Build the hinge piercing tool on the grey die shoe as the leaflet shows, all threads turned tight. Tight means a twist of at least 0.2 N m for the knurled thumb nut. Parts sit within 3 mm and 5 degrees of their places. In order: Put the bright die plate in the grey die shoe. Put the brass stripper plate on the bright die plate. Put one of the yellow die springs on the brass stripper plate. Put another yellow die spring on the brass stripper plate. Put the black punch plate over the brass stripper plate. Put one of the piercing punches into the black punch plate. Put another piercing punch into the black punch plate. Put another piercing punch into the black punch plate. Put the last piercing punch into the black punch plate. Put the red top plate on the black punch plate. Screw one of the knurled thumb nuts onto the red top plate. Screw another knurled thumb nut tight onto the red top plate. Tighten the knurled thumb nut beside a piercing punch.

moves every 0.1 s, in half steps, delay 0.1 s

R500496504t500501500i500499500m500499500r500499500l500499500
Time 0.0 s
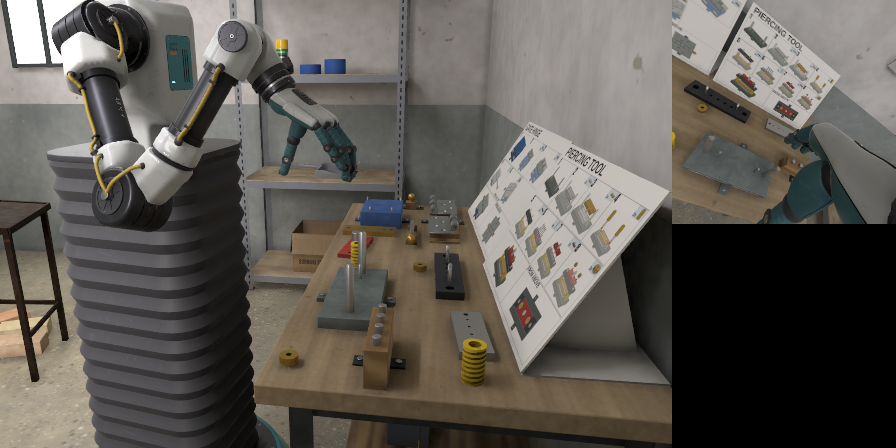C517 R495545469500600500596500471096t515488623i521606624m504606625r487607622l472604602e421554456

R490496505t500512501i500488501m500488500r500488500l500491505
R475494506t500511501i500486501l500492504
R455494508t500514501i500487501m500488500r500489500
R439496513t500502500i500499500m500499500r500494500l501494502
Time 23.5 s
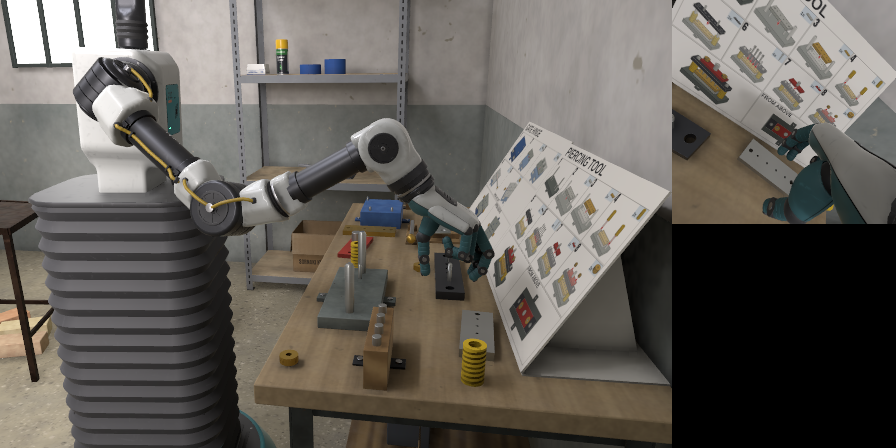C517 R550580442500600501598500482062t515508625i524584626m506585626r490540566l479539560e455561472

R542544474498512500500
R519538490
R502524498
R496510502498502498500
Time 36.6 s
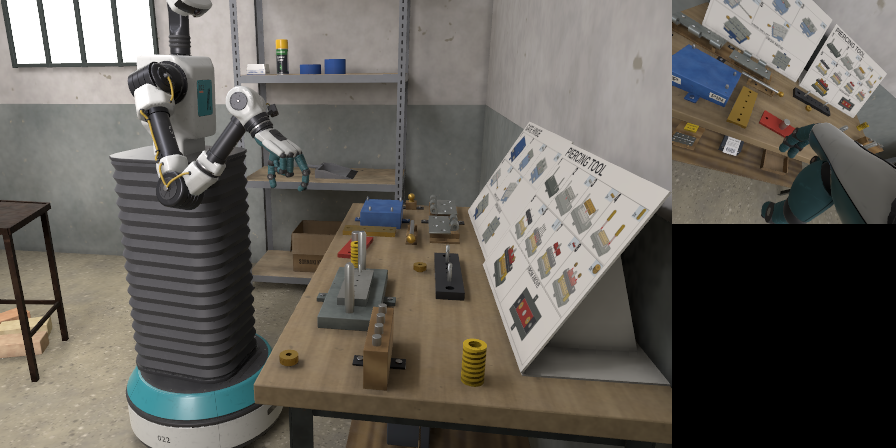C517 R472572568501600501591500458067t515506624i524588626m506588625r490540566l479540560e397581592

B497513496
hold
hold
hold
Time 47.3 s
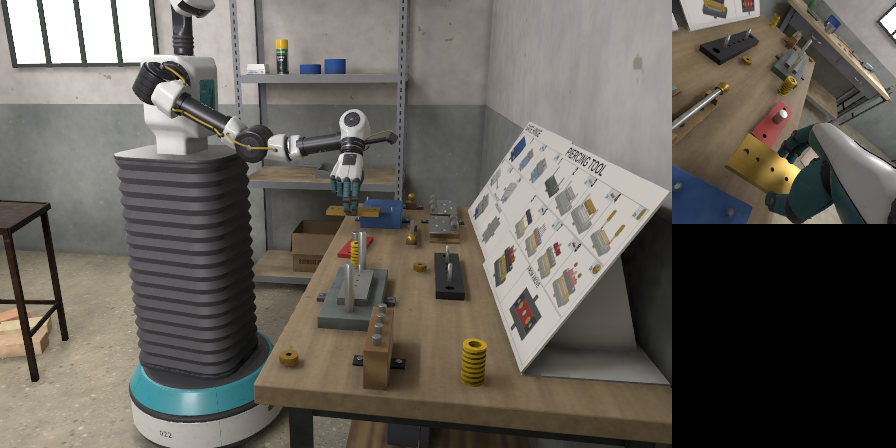C517 R513589577499600500482500402044t515517624i524576625m506576625r490540560l479540554e443555629

R498452502
R498474504r500501498l500501498
R498484502
hold
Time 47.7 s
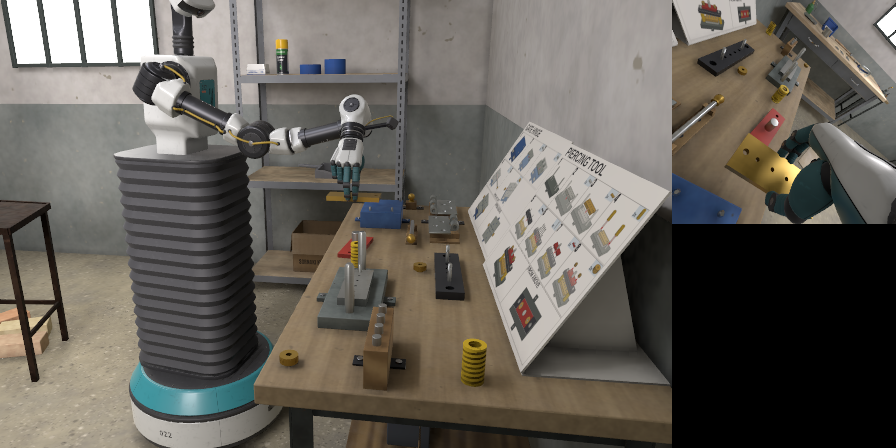C517 R513580577499600500482500402044t515517624i524576625m506576625r490541557l478541552e444552629

Rr499501499l500501499
hold
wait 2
B500495503
B500487507
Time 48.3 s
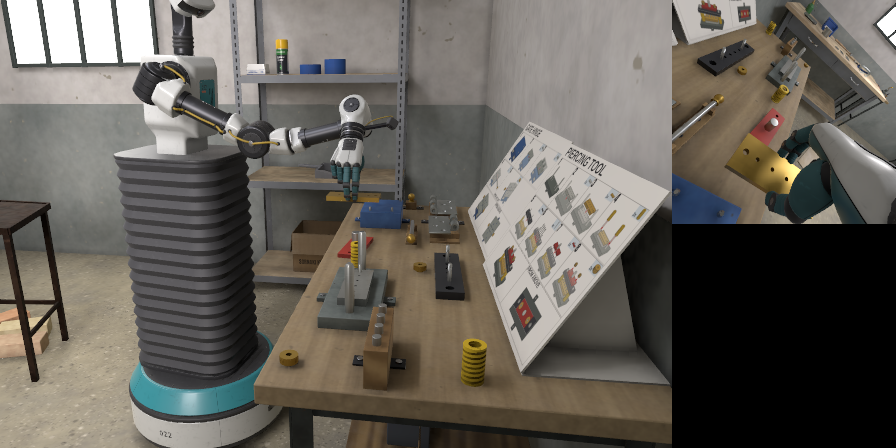C517 R513580577499600500482500402044t515517624i524576625m506576625r490542556l478542551e444552629

B500478513
R496494496 B501469518
B501460523
B501453527
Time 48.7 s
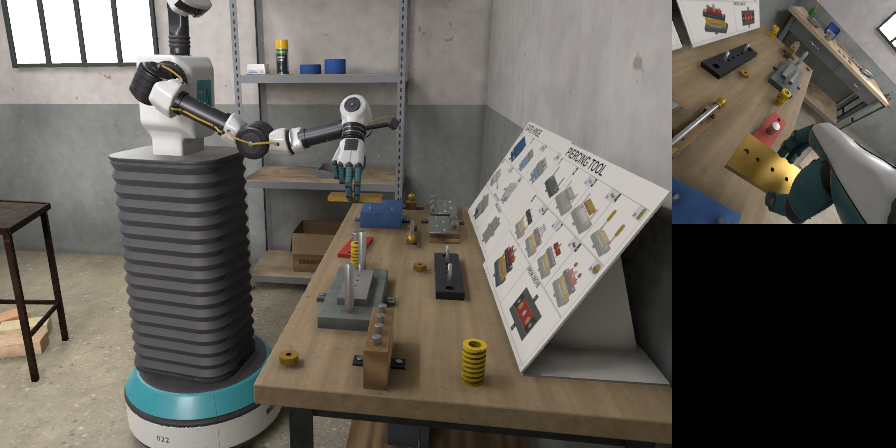C517 R514580574499600499485499401044t515517624i524576625m506576625r490542556l478542551e444552623

B502448530
B502444533
B502442534
B502440535
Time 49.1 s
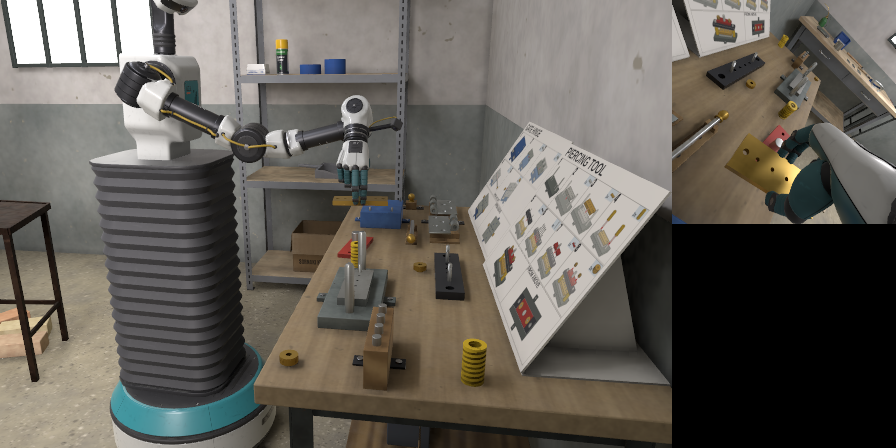C517 R517580565499600500493500400044t515517624i524576625m506576625r490542556l478542551e443552609

B502441533
B502443532
B502447531
B502453528
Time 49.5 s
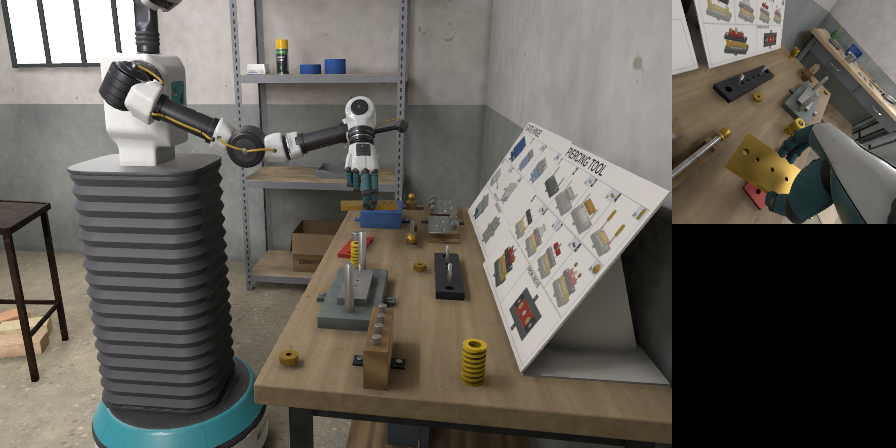C517 R522580555499600500503500400044t515517624i524576625m506576625r490542556l478542551e444551591

B501459524
B501467519
B500475515
B500484509
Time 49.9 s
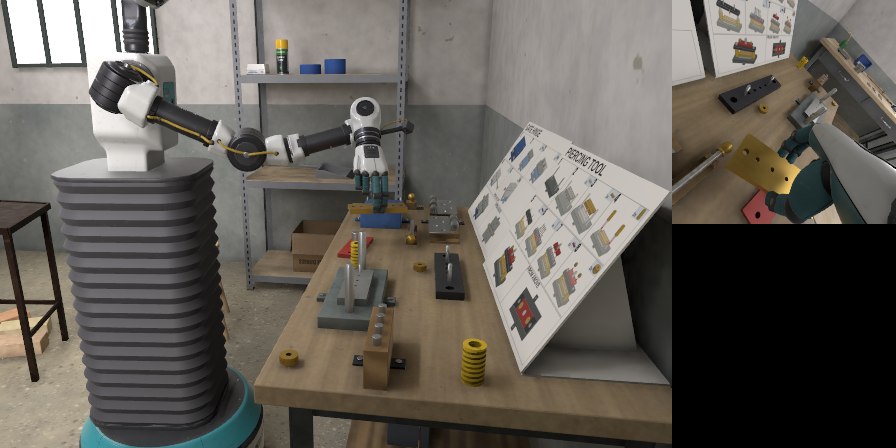C517 R526580549499600500510500401044t515517624i524576625m506576625r490542556l478542551e446551580

hold
hold
hold
hold
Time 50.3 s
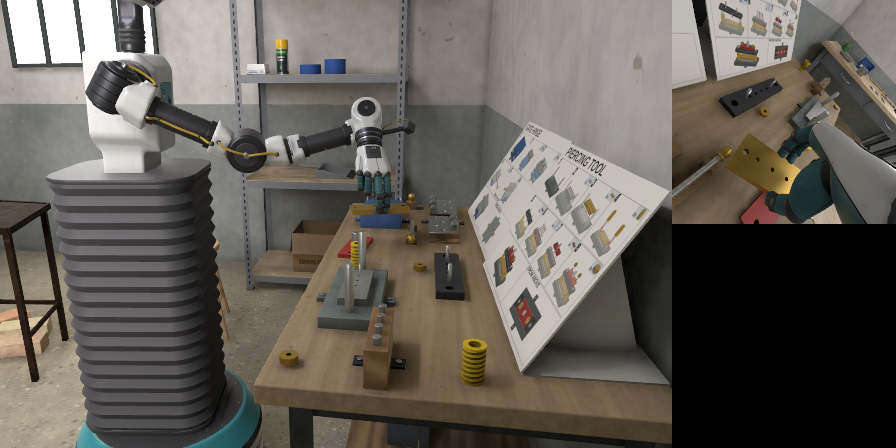C517 R527580547499600500512500401044t515517624i524576625m506576625r490542556l478542551e446551577

hold
hold
hold
hold
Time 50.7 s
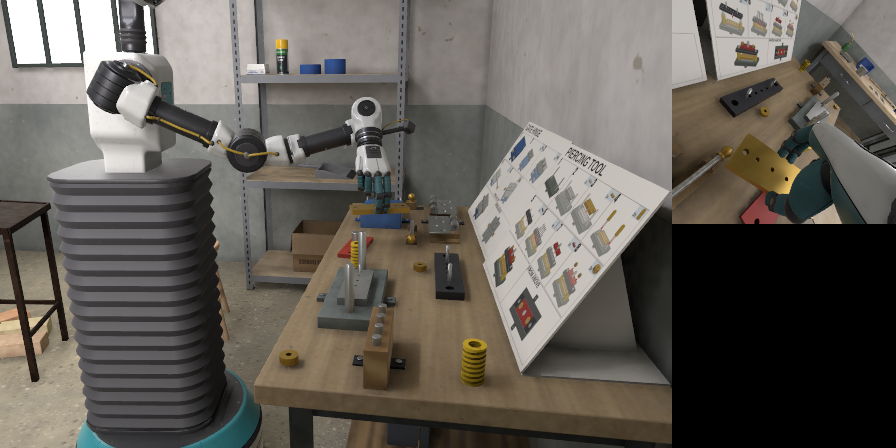C517 R527580547499600500512500401044t515517624i524576625m506576625r490542556l478542551e446552577

hold
R496476502
R496460496500498500500
R492452475500490500500
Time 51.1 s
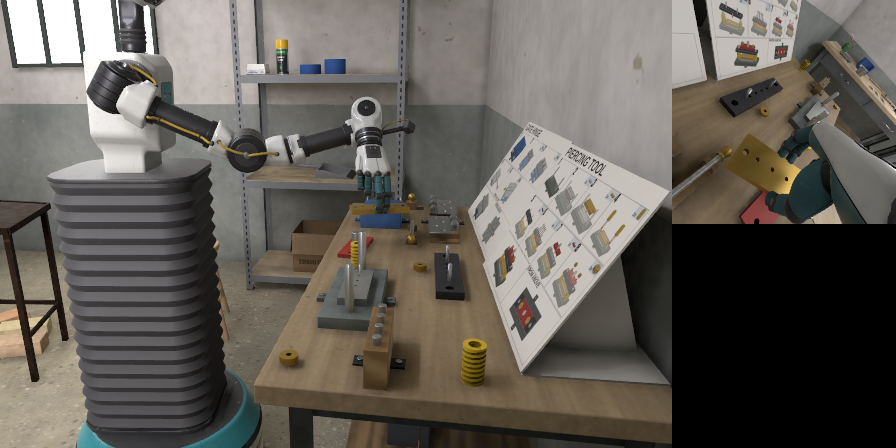C517 R527580547499600500512500401044t516517624i524576625m506576625r490542556l478542551e446551577

R488460455500480500500
R484470436500472500500
R482478428500466500500
R483484424500464500500
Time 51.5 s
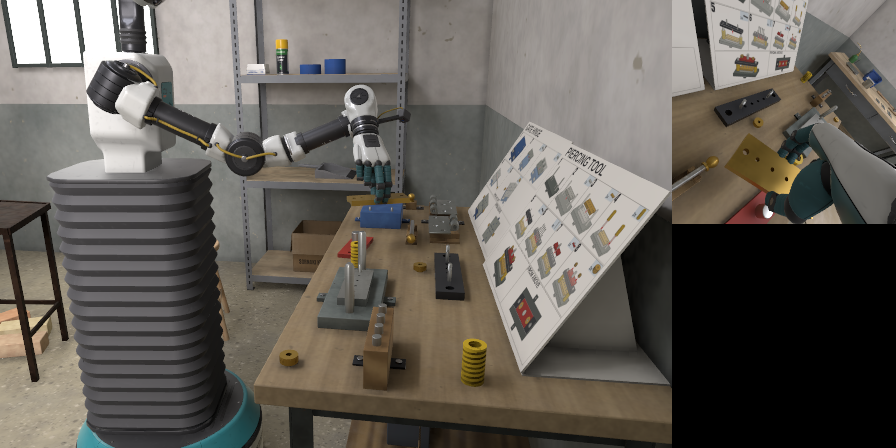C517 R525572539499600500524500403044t516517624i524576625m506576625r490542556l478542551e445554572

R482486426500464500500
R483486424498464498500
R480488426498464498500
R481488424500464498500
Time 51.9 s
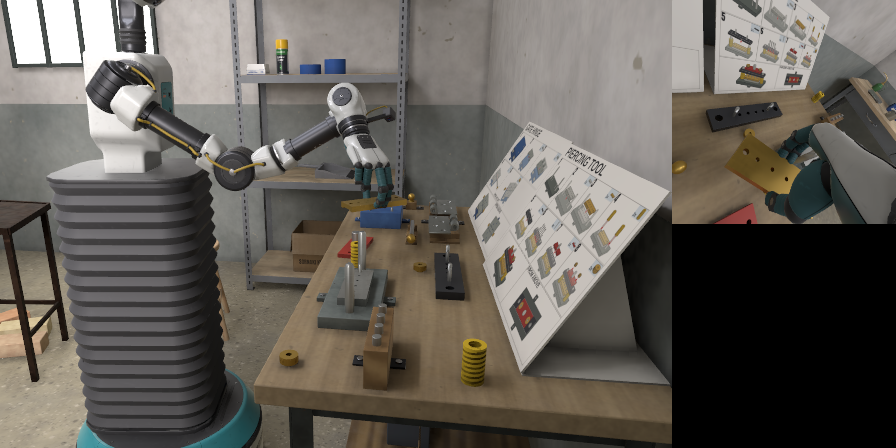C517 R522571523499600500548500412044t516517624i524576625m506576625r490542556l478542551e442561560

R480488426500464500500
R481488424500464500500
R482488426500464500500
R483488424500462500500
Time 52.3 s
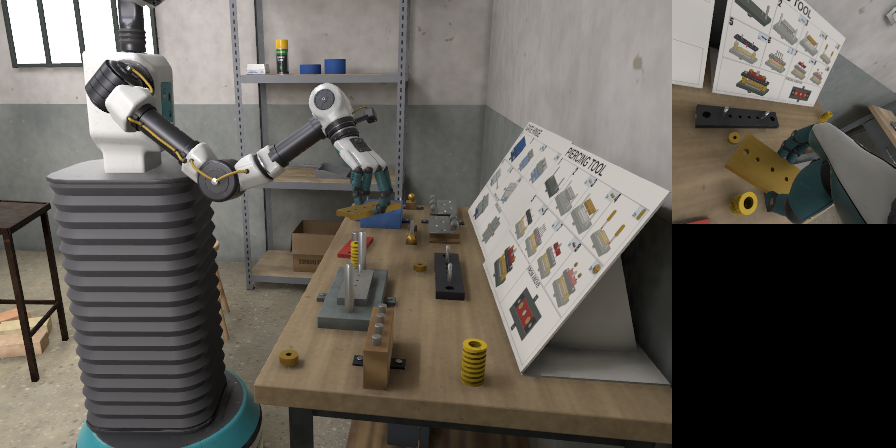C517 R519570507500600499569500427044t516517624i524576625m506576625r490542556l478542551e437564544

R483488424500464498500
R481488424500464498500
R481490424500464498500
R481494424500464500500
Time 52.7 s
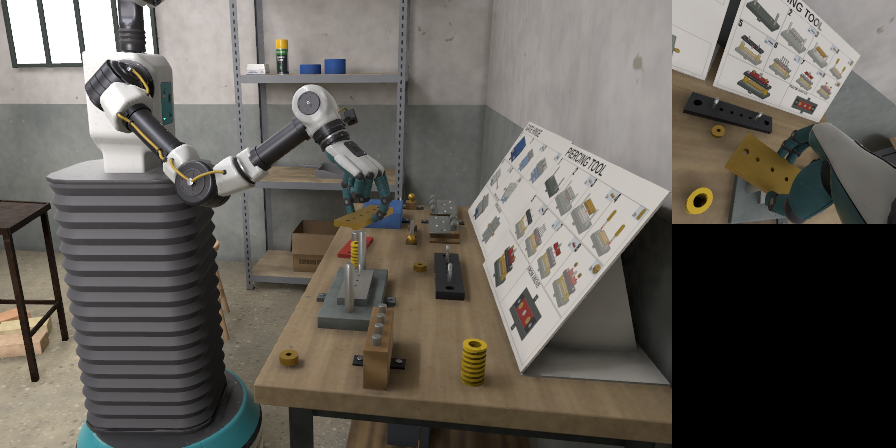C517 R516569491500600500585500448044t516517624i524576625m506576625r490542556l478542551e430562526

R482504428500464500500
R484518434498464498500
R487536447498466498500
R489552467500474500500
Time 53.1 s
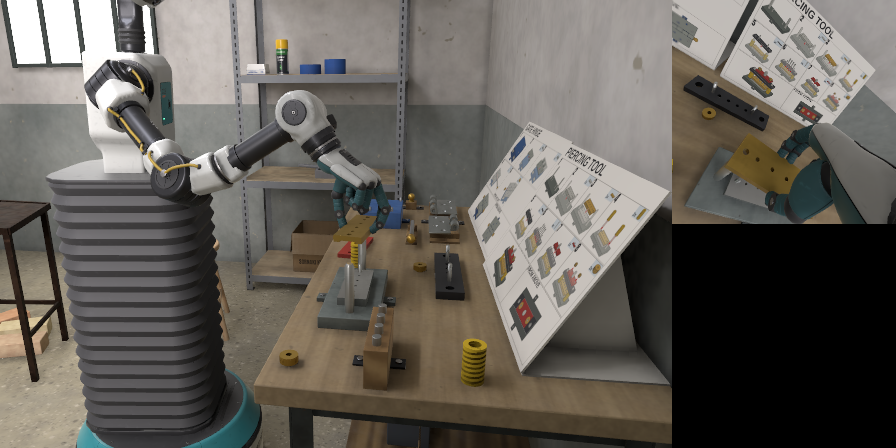C517 R513572476500600499596500471044t516517624i524576625m506576625r490542556l478542551e423557512

R493560485500482500500
R496552498
R498534502
R498512504
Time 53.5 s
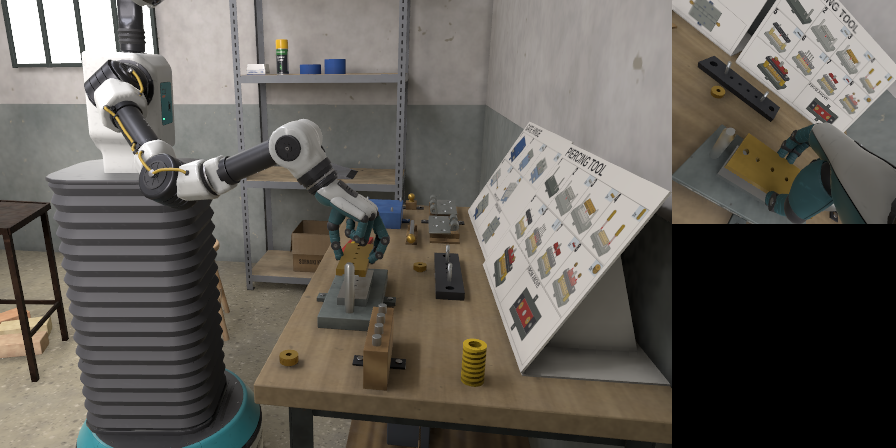C517 R512584471500600499599500485044t515517624i524576625m506576625r490542556l478542551e419558509

hold
hold
hold
hold
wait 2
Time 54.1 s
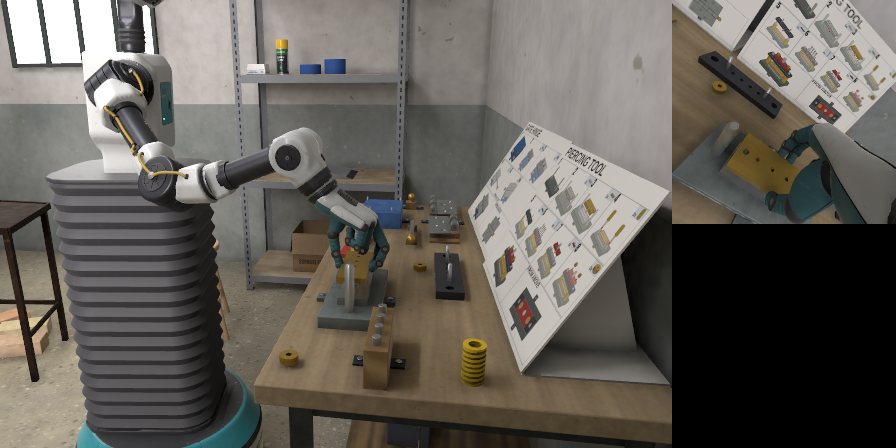C517 R512587471500600499599500485044t515517624i524576625m506576625r490542556l478542551e419558510

hold
R496494502500498500500
R498498502
R498500500502498500500
R500500502
R498500502
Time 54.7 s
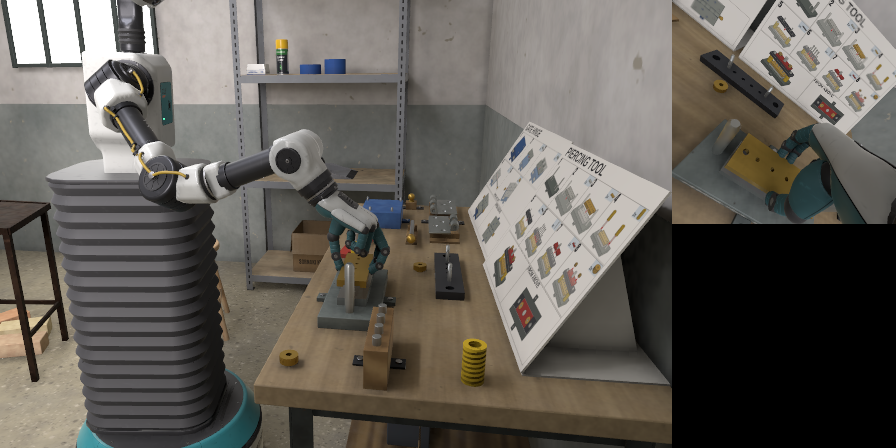C517 R512588471500600500599500486044t515517624i524576625m506576625r490542556l478542551e419558510

R498500504
R496502504
R498502504
R496504502
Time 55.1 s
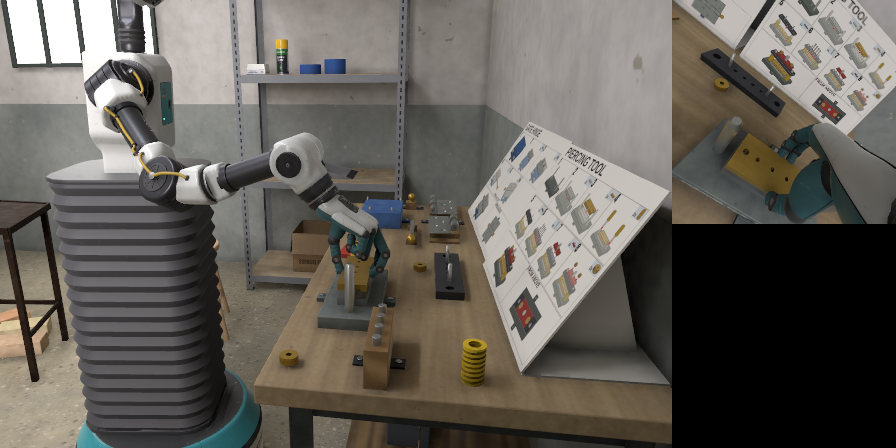C517 R512589471500600500599500486044t515517624i524576625m506576625r490542556l478542551e419559510

R498504502
R498504502
R498502504
R496502504
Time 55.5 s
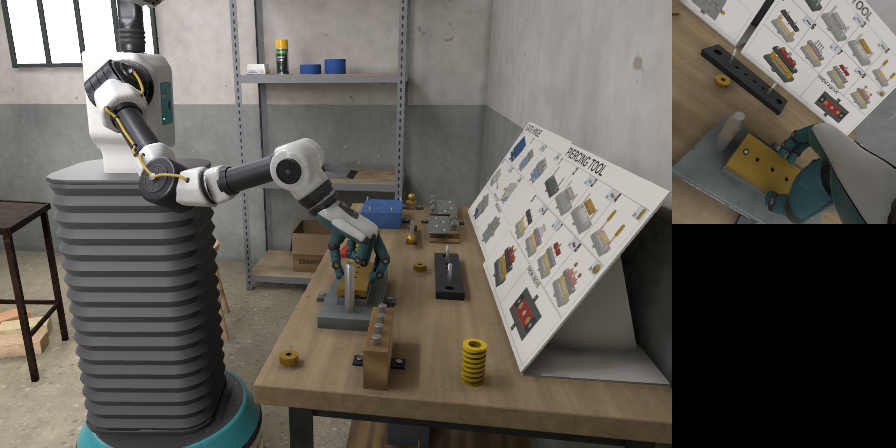C517 R512592471500600500599500486044t516517624i524576625m506576625r490542556l478542551e419559511

R496500504
R498498502
hold
Rt502537488m500482495r500501500
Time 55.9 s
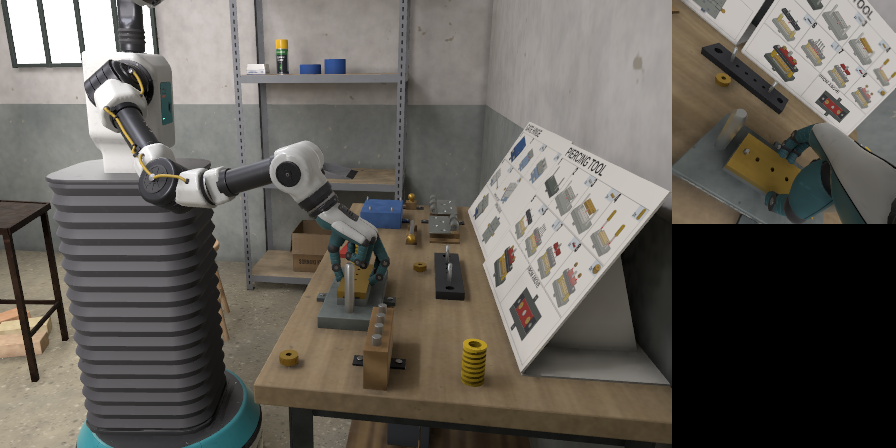C517 R512593471500600500599500486044t516517624i524576625m506576625r490542556l478542551e419560511

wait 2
R498498504t500520496i499490498m499491498
Rt500500499i500499500m499500500r500499500
Rt500498500i500502500m500502500
R496496502t500496500i500504500m500504500
R496494502t500490500i500510500m500510500r500499502l500499501
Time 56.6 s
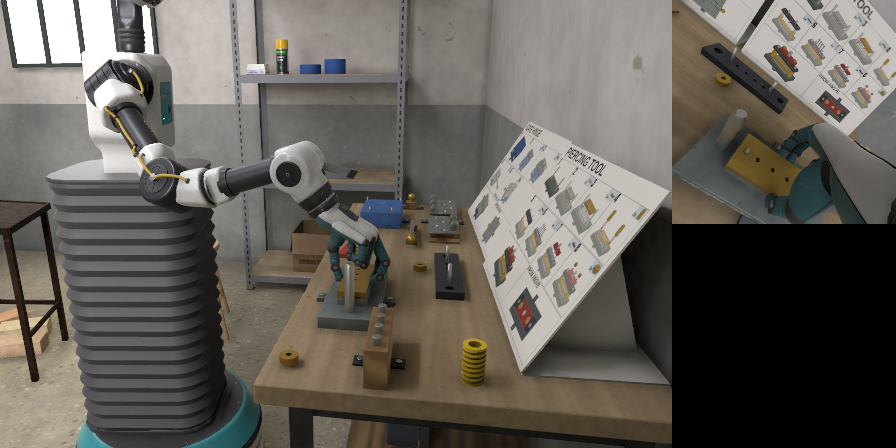C517 R512593471500600500599500486048t515515624i524577625m506577625r490542556l478542550e419560511

R496490502i500511500m500510500l501498505
R498476502t500495500i500505500m500505500r500499506l500499504
R498458504t500501500r500499504l501498504
R499430510t500502500i500498500l501499504
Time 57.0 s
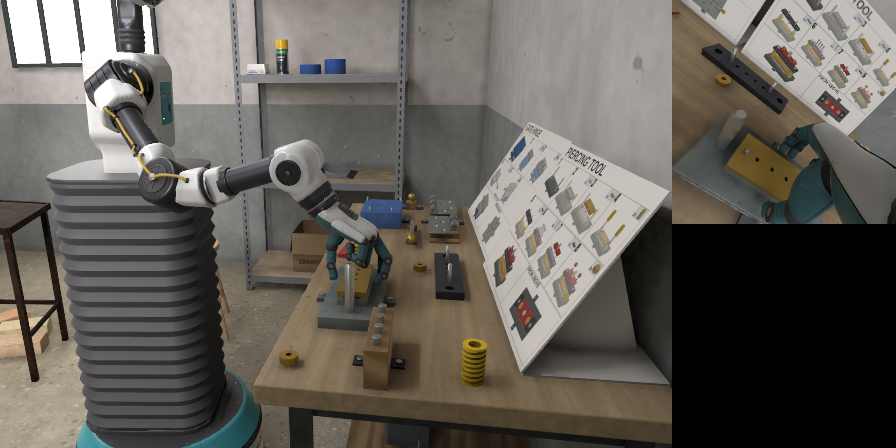C517 R512592471500600500599500486067t515506624i524588625m506587625r490541559l478540554e419559511

R498412522m500499500r500500502l501499504
R499416552r500500502
R501434584r500500502l500500502
R502462609r500500502
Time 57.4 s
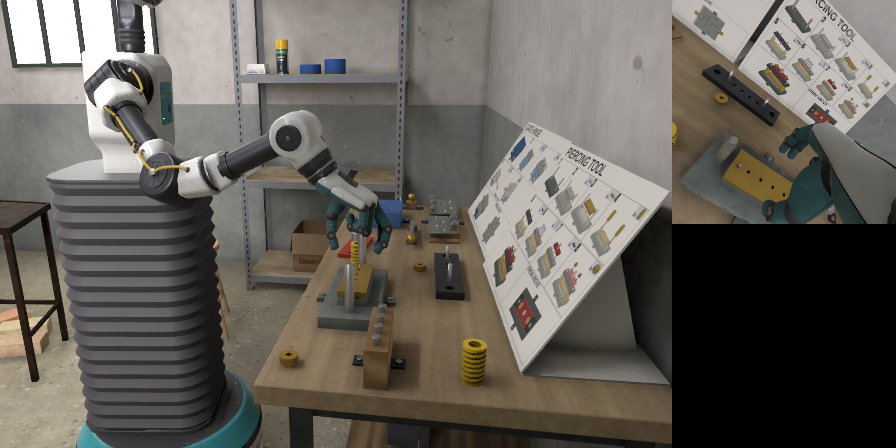C517 R512577475500600500599500486063t515508624i524586625m506586625r490540563l479539558e420557510

R502482617r500500502
R501498621r500500502
R502506615500502500500
R501526598
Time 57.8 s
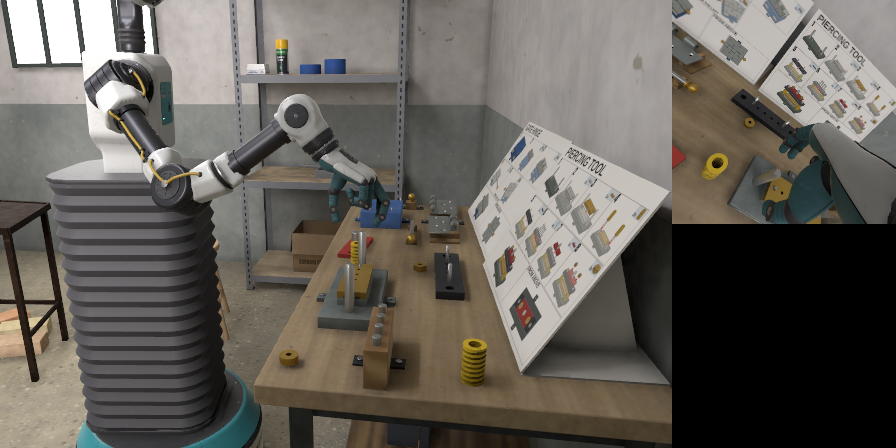C517 R513573498500600500599500486063t515508624i524586625m506586625r490540565l478539560e422564519

R499542574
R498546542502500500500
R499538516
R498522502
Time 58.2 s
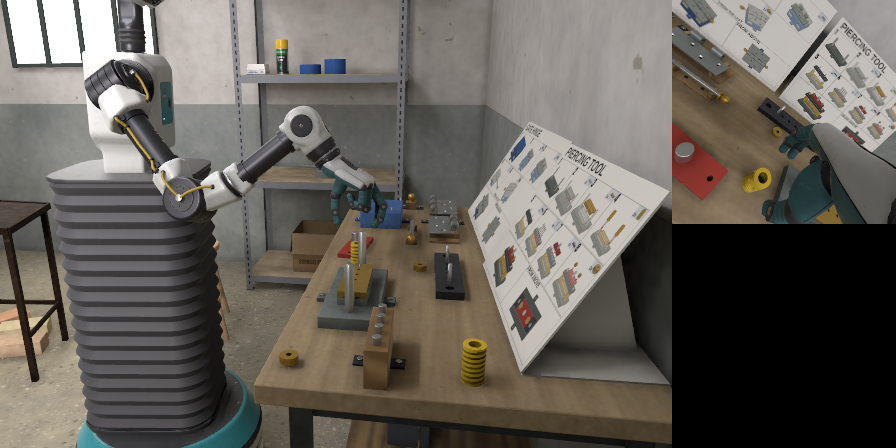C517 R513580514500600500599500485063t515508624i524586625m506586625r490540566l478539560e422573531

hold
hold
hold
R500498502t500506500i500495500m500495500
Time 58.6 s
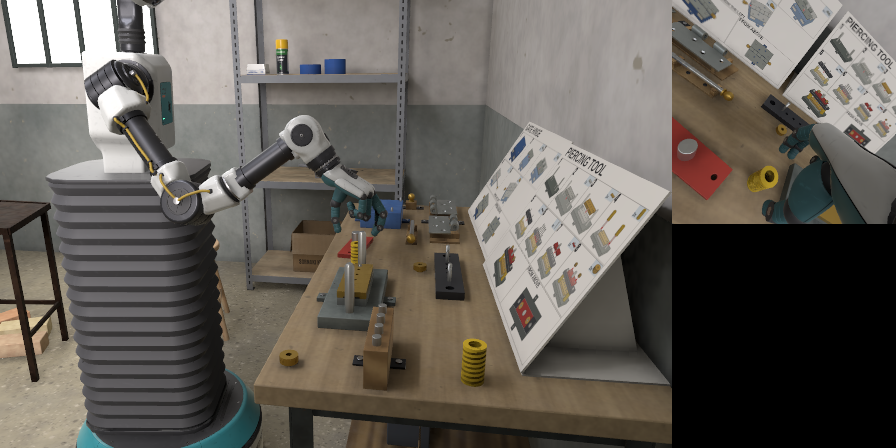C517 R513584514500600500599500485063t515508624i524586625m506586625r490540566l478539560e421574531

R500502502
R500506502i500495500m500495500
R500508502t500501500i500499500m500499500
R500508502t500509499i500495500m500495499r500500499l500500499
